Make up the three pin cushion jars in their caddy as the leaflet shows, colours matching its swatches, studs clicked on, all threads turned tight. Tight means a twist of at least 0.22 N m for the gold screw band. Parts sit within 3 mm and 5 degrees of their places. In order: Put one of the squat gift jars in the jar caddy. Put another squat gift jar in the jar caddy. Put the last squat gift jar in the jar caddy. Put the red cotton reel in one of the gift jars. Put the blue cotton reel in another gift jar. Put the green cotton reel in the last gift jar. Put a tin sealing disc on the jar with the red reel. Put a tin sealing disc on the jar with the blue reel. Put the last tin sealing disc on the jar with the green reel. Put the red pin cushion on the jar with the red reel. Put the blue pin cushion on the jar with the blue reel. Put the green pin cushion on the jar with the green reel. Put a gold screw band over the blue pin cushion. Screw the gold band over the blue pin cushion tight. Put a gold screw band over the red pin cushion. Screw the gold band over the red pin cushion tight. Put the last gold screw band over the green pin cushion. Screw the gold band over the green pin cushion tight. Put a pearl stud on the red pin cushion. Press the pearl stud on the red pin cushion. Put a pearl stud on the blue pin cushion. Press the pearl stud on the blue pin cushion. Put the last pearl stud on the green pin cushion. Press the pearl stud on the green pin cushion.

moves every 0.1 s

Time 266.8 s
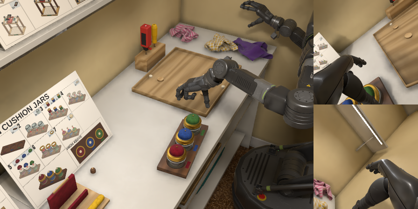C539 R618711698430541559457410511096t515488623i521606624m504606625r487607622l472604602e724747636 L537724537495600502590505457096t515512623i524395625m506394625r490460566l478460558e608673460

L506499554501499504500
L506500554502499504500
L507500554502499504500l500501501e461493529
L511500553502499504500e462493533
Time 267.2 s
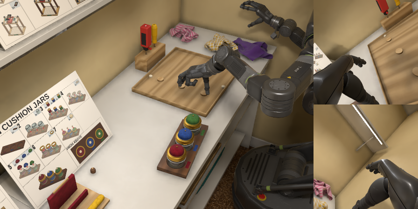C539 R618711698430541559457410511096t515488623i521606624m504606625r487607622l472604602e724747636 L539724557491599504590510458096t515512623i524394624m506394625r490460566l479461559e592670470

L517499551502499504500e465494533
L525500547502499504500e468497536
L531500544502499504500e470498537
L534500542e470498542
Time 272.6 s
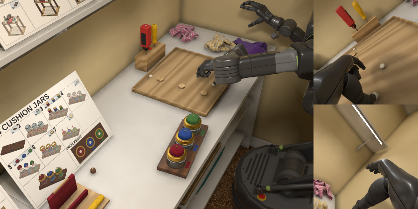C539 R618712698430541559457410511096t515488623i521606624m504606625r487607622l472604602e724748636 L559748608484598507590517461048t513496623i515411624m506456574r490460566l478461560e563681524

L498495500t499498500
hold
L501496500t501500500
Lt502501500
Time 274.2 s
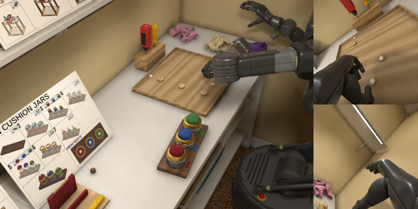C539 R618712698430541559457410511096t515488623i521606624m504606625r487607622l472604602e724748636 L566747603499600500596501473022t516479607i517428608m506456574r490460566l478461560e562679525

Lt500501499i500502500m499500500r500500501l501500500
Lt500499500m499500500r500500501
Li500500501
L499506500t501497500m501500500
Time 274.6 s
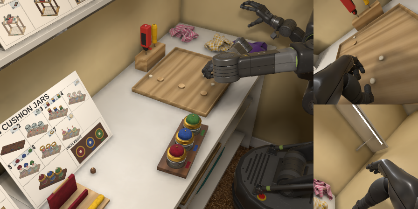C539 R618712698430541559457410511096t515488623i521606624m504606625r487607622l472604602e724748636 L567747603500600500596500474019t516477607i517431608m506456574r490460566l479461560e562680525

L499516500t501494498i501507498m501500499r500500498l500499499
L500521500t500499500i499500500m501500500r500500499l500499500
L500519500i500498500
L499514500t500502501m500500501r500500501
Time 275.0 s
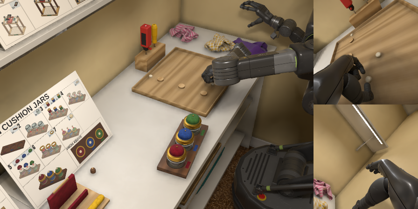C539 R618712698430541559457410511096t515488623i521606624m504606625r487607622l472604602e724748636 L566754603500600500597500474015t517474606i517432607m507456574r490460565l479460559e563684526

L500509500l500501500
L501505500
hold
hold
Lt500496500i500503501
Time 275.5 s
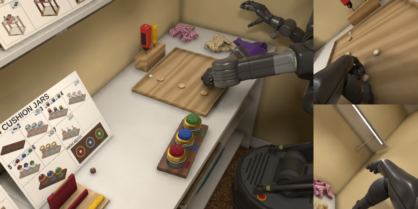C539 R618712698430541559457410511096t515488623i521606624m504606625r487607622l472604602e724748636 L566757603500600500596500474017t517475607i517431607m507456574r490460566l479461560e563685526

Lt501490500i501509501
Lt500497500i500501500
Lt500498498i500502498m500500497r500500498l500499498
Lt500498498i500502498r500500497l501500497
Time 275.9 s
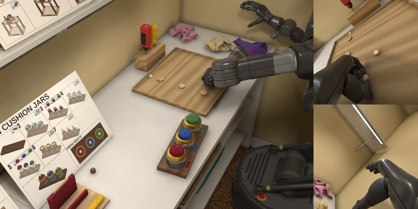C539 R618712698430541559457410511096t515488623i521606624m504606625r487607622l472604602e724748636 L566757603500600500596501474009t517470606i518435607m507456574r490460566l479461559e563685526

Lm500500497r500500497l501500497
Lt500502501i500499501m499500500r500500499l501500500
Lt500501501i500500501m500500503r500500502l500500502
Lt500498500i500502500m500500501r500500501l500500501
Li500503499m500500497r500500497l500500498
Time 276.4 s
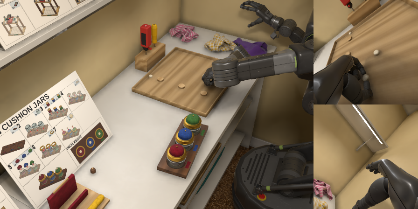C539 R618712698430541559457410511096t515488623i521606624m504606625r487607622l472604602e724748636 L566757603500600500596501474008t517469606i518436607m506457573r490460564l479461558e563685526

Lt500497499i500503499m500500497r500500497
Lt500497499m500500497r500500497l501500498
Li500503499m500500497r500500497l501499498
Lm500500497l500499498
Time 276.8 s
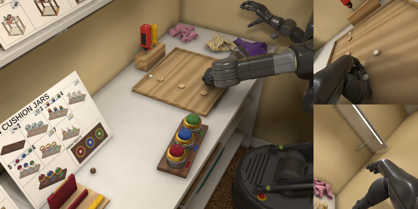C539 R618712698430541559457410511096t515488623i521606624m504606625r487607622l472604602e724748636 L566757603500600500596501474005t517467606i518438607m506456569r491460561l479461555e563685526

Lm500500497r500499498l500499498
Lt501497499m500500497
Lm500499498r499499499l500499499
L499498500
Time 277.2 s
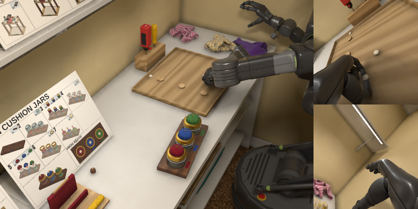C539 R618712698430541559457410511096t515488623i521606624m504606625r487607622l472604602e724748636 L566757603500600500596501474005t518467606i518438607m506456565r490459559l479459553e563685526

L499494500
L500489500t500497499r500499499
L500482500
L500476500
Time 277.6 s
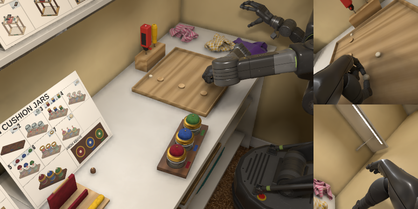C539 R618712698430541559457410511096t515488623i521606624m504606625r487607622l472604602e724748636 L566754603500600500596501474005t518467606i518438607m506456565r490458558l478459553e563683526

L499469500
L500462500500498499500
L499454499499497499500
L496452495499496500500
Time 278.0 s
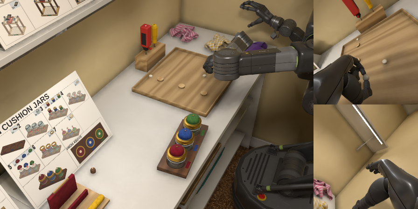C539 R618712698430541559457410511096t515488623i521606624m504606625r487607622l472604602e724748636 L566737603500600500597500476005t518467606i518438607m506456565r490458558l479459553e562675524

L488457483500495500500
L480467470500495500500
L473482460500495500500e511488452
L468493454500495500500
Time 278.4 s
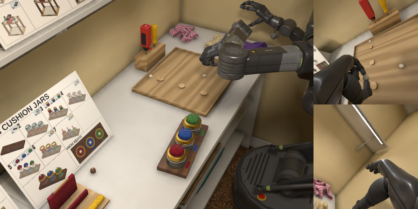C539 R618712698430541559457410511096t515488623i521606624m504606625r487607622l472604602e724748636 L559724592500600500599500483005t518467606i518438607m506456565r490458558l479459553e565667511

L467499453500495499500
L467500453499495500500
L468500454499495500500
L468499454500495500500
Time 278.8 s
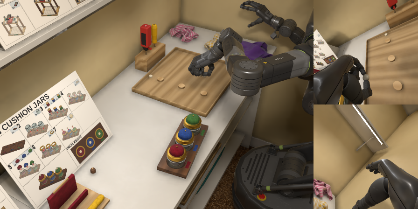C539 R618712698430541559457410511096t515488623i521606624m504606625r487607622l472604602e724748636 L545723572500600500599500490005t518467606i518438607m506456565r490458558l479459553e574668491

L468499453500495500500
L468500453500495501500
L471500453500495501500
L474499451500495500500
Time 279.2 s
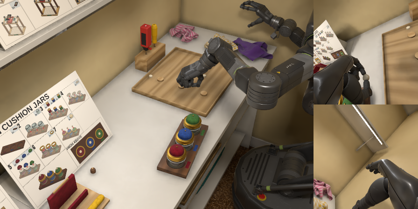C539 R618711698430541559457410511096t515488623i521606624m504606625r487607622l472604602e724748636 L534723555500600500600500496005t518467606i518438607m506456565r490458558l479459553e584670477

L479499448500496500500
L485499447
L488500445
L490499444499499500500
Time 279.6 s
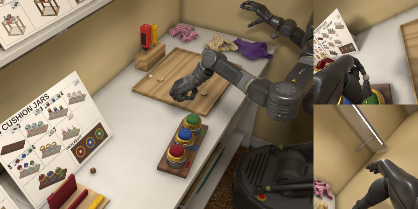C539 R618711698430541559457410511096t515488623i521606624m504606625r487607622l472604602e724748636 L526723533500600500600500500005t518467606i518438607m506456565r490458558l479459553e597672466

L491499445
L491499445
L491500446
L491499446
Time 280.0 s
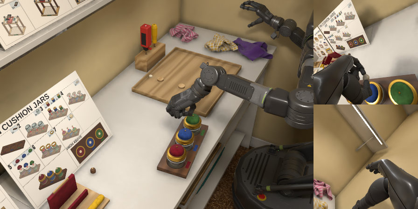C539 R618711698430541559457410511096t515488623i521606624m504606625r487607622l472604602e724748636 L522724509500600500600500501005t518467606i518438607m506456565r490458558l479459553e609673459

Re500499500 L491499445e520505491
L491500448e516506494
L492503457
L494507469
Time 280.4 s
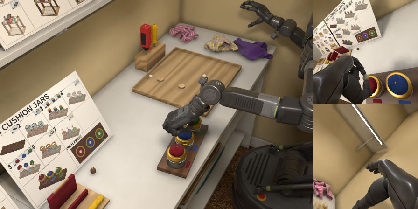C539 R618711698430541559457410511096t515488623i521606624m504606625r487607622l472604602e724748636 L519724484500600500600500501005t518467606i518438607m506456565r490458558l479459553e616674457

L496508482
L498508492
L500504498
hold
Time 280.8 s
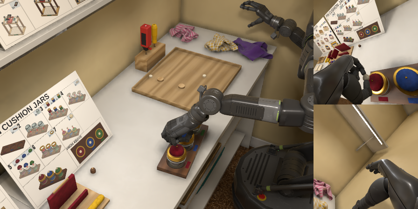C539 R618711698430541559457410511096t515488623i521606624m504606625r487607622l472604602e724748636 L518727479500600500600500501005t518467606i518438607m506456565r490458558l479459553e617674456

hold
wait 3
L499499503
hold
hold
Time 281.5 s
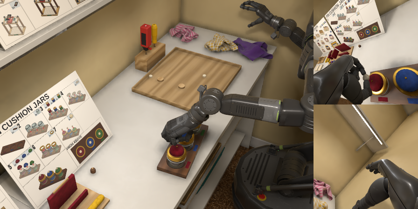C539 R618711698430541559457410511096t515488623i521606624m504606625r487607622l472604602e724748636 L518727479500600500600500501005t518467606i518438607m506456565r490458558l479459553e617674456

hold
L501506501
L502512501
L502514501
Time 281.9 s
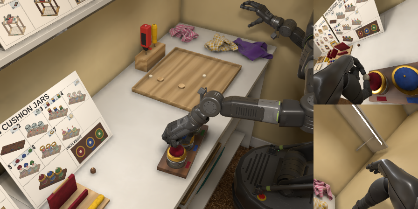C539 R618711698430541559457410511096t515488623i521606624m504606625r487607622l472604602e724748636 L518731479500600500600500501005t518467606i518438607m506456565r490458558l479459553e617674456

L501511501
L500508501501500500500
L499505502
L500503502
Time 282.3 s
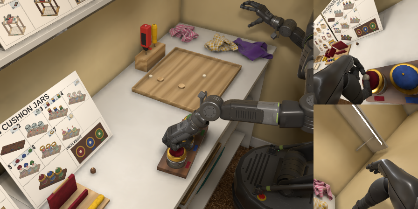C539 R618711698430541559457410511096t515488623i521606624m504606625r487607622l472604602e724748636 L518734479500600501600500501005t518467606i518438607m506456565r490458558l479459553e617674456

L500502501
hold
hold
hold
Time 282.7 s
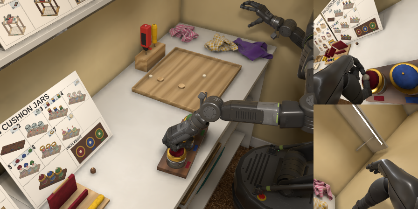C539 R618711698430541559457410511096t515488623i521606624m504606625r487607622l472604602e724748636 L518734479500600501600500501005t517467606i518438607m506456565r490458558l479459553e617674456

Li500502500
Lt500499500i500501500
Lt500501500i500499500
Lt500502500
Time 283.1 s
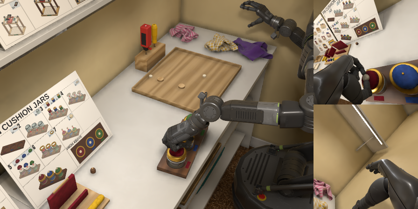C539 R618711698430541559457410511096t515488623i521606624m504606625r487607622l472604602e724748636 L518734479500600501600500501007t517468606i518437607m506456565r490458558l479459553e617674456

Lt500503500i500498499
Lt500503501i500498500
Lt500503500i500497500
Lt500503500m500501504r500500502l500502502
